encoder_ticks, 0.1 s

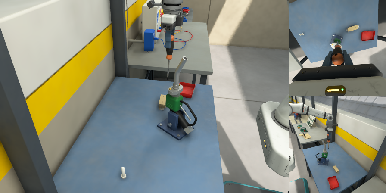R joints 8 18 88 0 74 -1, 582 -74 418, 0 0 -100, -12 -99 0, 33. Torso joints 511. Base. Camera 448 816 744, 22 -81 -55, -97 -26 0
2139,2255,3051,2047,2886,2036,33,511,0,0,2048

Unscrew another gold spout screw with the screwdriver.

2154,2248,3056,2047,2890,2345,23,511,0,0,2048
